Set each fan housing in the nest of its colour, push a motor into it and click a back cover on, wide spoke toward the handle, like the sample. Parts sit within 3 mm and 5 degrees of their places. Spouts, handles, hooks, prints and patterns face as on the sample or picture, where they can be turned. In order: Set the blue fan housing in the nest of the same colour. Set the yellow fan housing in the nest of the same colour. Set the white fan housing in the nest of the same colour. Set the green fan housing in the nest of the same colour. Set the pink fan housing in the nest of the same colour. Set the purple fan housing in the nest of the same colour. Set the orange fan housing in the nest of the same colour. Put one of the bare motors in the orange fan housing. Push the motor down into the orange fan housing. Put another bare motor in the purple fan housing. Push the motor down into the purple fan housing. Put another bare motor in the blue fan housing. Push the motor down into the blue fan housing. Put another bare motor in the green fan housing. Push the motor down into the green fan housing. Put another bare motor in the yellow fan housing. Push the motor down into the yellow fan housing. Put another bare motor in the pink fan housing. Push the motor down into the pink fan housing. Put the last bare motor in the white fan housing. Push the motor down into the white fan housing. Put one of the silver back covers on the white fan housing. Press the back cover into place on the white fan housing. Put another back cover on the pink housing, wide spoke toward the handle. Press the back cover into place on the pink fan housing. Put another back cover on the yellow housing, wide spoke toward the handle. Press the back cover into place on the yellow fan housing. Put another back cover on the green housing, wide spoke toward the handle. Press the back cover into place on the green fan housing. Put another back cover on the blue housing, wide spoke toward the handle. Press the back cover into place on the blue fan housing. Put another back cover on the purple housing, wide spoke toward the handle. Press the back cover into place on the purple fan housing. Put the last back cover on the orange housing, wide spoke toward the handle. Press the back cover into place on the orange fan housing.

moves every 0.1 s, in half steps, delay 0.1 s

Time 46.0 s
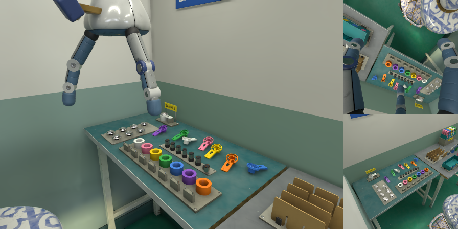C519 R479517332499600500436500577142t500418647i571541647m429541647e406464299

hold
B502501500
B508502500
B516504500
B525506500
B532508500
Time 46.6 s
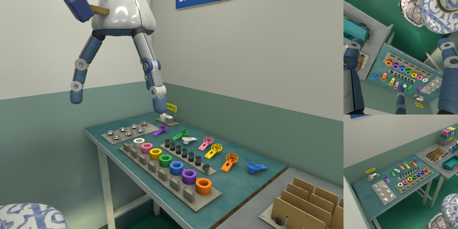C519 R483517336500600500436500577142t500418647i571541647m429541647e409464304

B538510500
B542511499
B546512499
B548512500
B548513500
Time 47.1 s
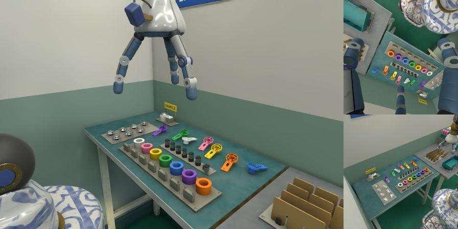C519 R496517355499600500436500577142t500418647i571541647m429541647e423464323

B547512499
B544512499
B540510500
B535509500
B528507500
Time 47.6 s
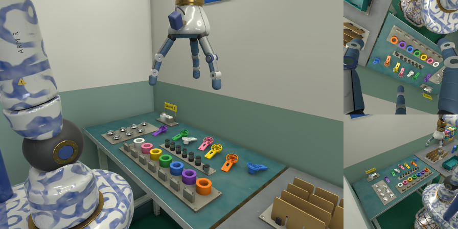C519 R510517374499600500436500577142t500418647i571541647m429541647e436464342

B520505500
B512503500
hold
hold
hold
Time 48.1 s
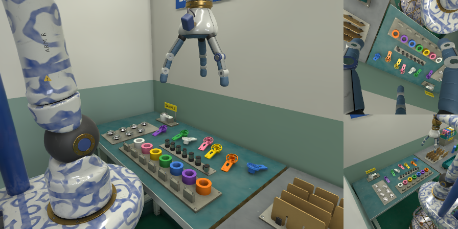C519 R513517379499600500436500577142t500418647i571541647m429541647e440464346

hold
hold
hold
R514514505500498500500t500501500i499500500m501500500
R529528511500496500500t500507500i494497500m506497500
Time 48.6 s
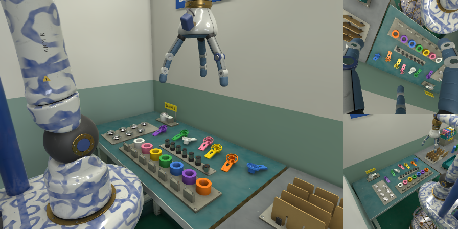C519 R514518379499600500435500576142t500418647i571541647m430541647e441464347

R543542519500494500500t500512500i490494500m510494500
R549548521500492500500t500511500i491494500m509494500
R551552522500492500500t500508499i491495499m509495499
R552552521500492500500t500506500i491495500m509495500
R552552521500492500500t500505500i490495500m510495500
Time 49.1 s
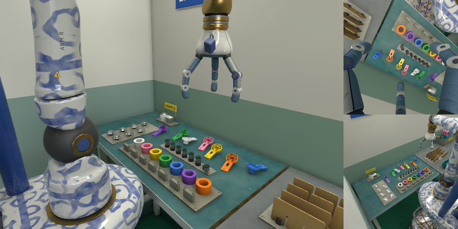C519 R527531385498600500430499572114t500434647i556532647m444532647e451464358

R552554521499492502500t500506500i490494500m510494500
R552554521498492503500t500507500i490494500m510494500
R549554521496492505500t500508500i490494500m510494500
R549554521496494505500t500508500i490494500m510494500
R549554521498494506500t500508500i490494500m510494500
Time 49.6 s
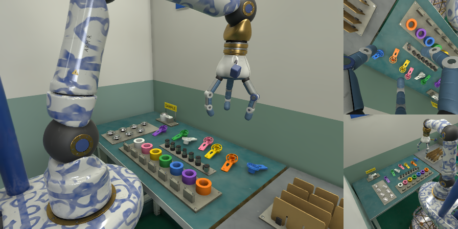C519 R540545391494600497426497567084t500445647i541524647m459524647e467468372

R550556519497492508500t500508500i496497500m504497500
R549556521496492509500t500508500i496498500m504498500
R547558520496494509500t500511500i498499500m502499500
R547558520497494508500t500505499i490494498m510494498
R546558519497492508500t500501500i499500500m501500500
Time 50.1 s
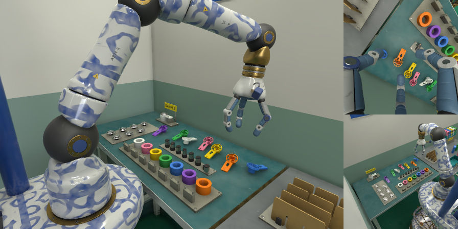C519 R553560396485599493422493562062t500458647i533519647m467519647e485479384

R545560520497492510500t500502500i499499500m501499500
R543562519497494510500i504502500m496502500
R541562518496494509500
R538564516496494509500i502501500m498501500
R534566515497496508500e550572519
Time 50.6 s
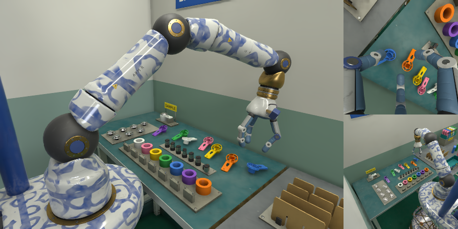C519 R563577401476596488419487557063t500460647i534519646m466519646e502497390

R525560511498498506500e537558514
R512548507500498503500e523538509
R506528502
hold
hold
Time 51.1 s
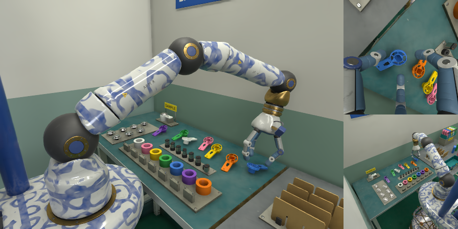C519 R567587402473595487419485557063t500460647i534519646m466519646e508506392

hold
hold
R499526502t500503500i498499500m502499500
R499548504499498502500t500505500i496498500m504498500
R499542502t500505500i496498500m504498500
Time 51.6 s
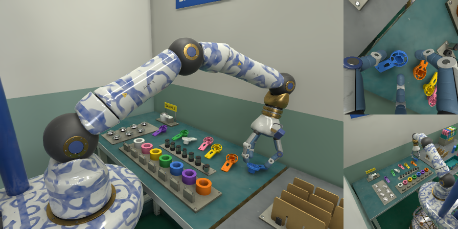C519 R567592403472595487419484556059t500463647i532519646m468519646e509509393

R498520499t500505500i496498500m504498500
Rt500505500i496498500m504498500
Rt500505500i496498500m504498500
Rt500505500i496498500m504498500
Rt500505500i496498500m504498500
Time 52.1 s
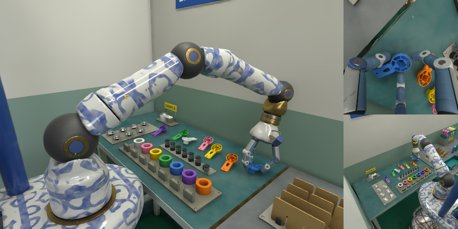C519 R567595403472595487419484556045t500471647i527515646m473515646e509509393

R500498500t500505500i496498500m504498500
R500492500t500505500i496498500m504498500
R500472500t500501500i500499500m500499500
R497454500500504497500t500503498i496497498m504497498
R481446499497524490500t500506497i491494496m509495496
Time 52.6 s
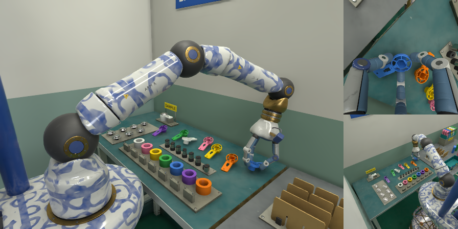C519 R567590403473595487419485557039t500474647i524514647m476514647e508507392

R461446499495546484500t500509496i489493495m511494495
R444460499494566478500m510494496
R437476498492576477500t500508497i490494496e416424510
R435486497494582478500e416434510
R434488499495584479500e418442504
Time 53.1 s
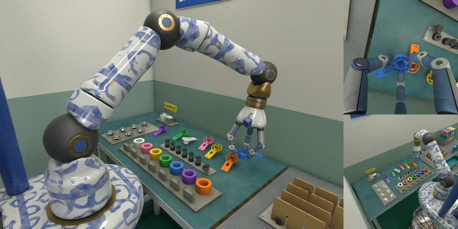C519 R553581402486599493463501593037t500475646i523514646m477513646e489487394

R432492497499584482500e422450498
R432494497499584484500
R432494497499584487500
R432496497500586490500
R432498497500586493500
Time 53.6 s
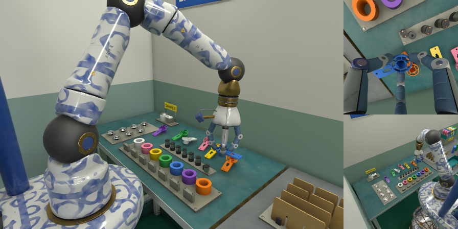C519 R536580402497600499539502592037t500475646i523514646m477513646e469475391

R434500499501586496500
R434500499501586498500e444480489
R434502499501586498500e447484488
R434502499500586500500e451486486
R435504497500586500500
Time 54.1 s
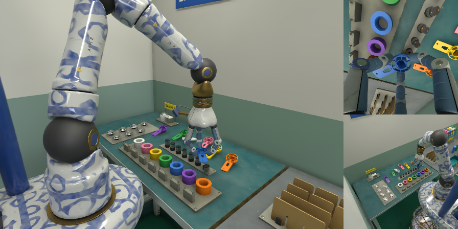C519 R518580401500600500593500537037t500475646i523514646m477513646e454470386

R434508499500588500500
R434510499502586501500
R444516499500572503500
R457518498499556502500e471504513
R477512501500532500500
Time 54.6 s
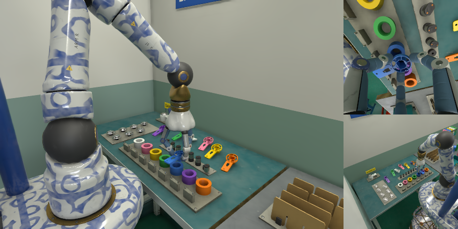C519 R503584400500600500595500470037t500475646i523514646m477513646e444468384

R492504501500512500500
hold
R500500500
R498502499i489495496m510495496
R498510499500496500500
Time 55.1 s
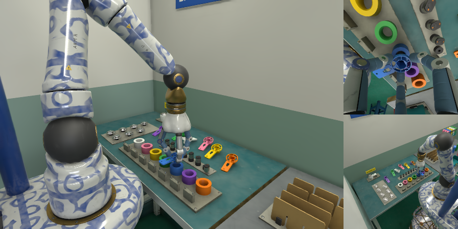C519 R502584400500600500594500465037t500475646i523514646m477513646e443468385

R498520499500494500500
R498526499
R500526500
R500520500
R500512500
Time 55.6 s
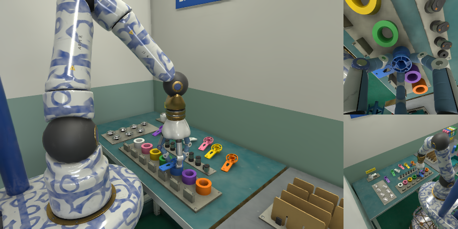C519 R501590400500600500594500467037t500475646i523514646m477513646e446470389

hold
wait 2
R500502500t500504499i495497498m505498498
Rt500499500i499500500m501500500
Ri501500500m499500500
Rt500498500i501501500m499501500
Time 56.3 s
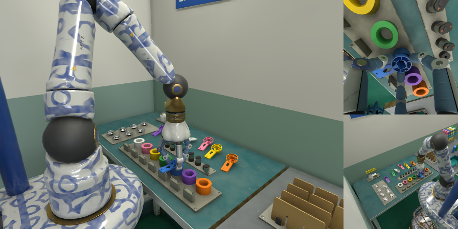C519 R501591400500600500594500467039t500474646i524514646m476514646e446470389

R500496500t500498500i502501500m498501500
R500490500t500497500i502502500m498501500
R505476504t500491500i508504500m493504500
R515468511t500489500i508504500m492505500
R540476534
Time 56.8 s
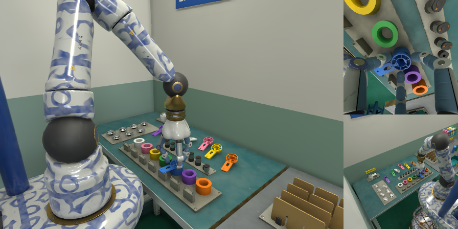C519 R502588401500600500594500467051t500467646i529517646m471517646e445469387

R564492555501498498500i504502500
R577500567505498496500
R579502565508498493500e536536559
R579502565511498488500e534532548
R577504567515496483500e534526532
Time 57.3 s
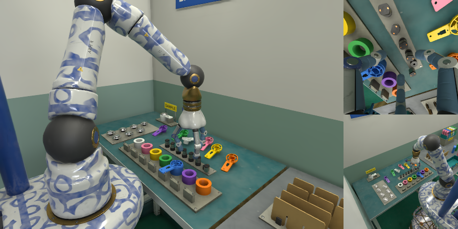C519 R519586416503600503595498468063t500461646i534520646m466520646e453477402

R579504565519496481500e535520520
R575506563520498480500
R564510555517498480500
R549512541515498483500
R528508523510500490500
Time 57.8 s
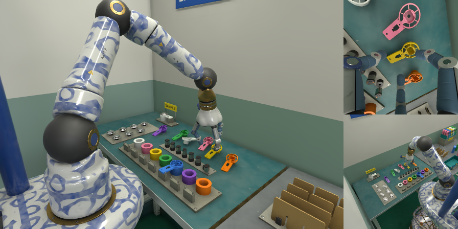C519 R538588432517597517595489470063t500461646i534520646m466520646e462483407

R511502508
hold
R500500500501500498500
hold
hold
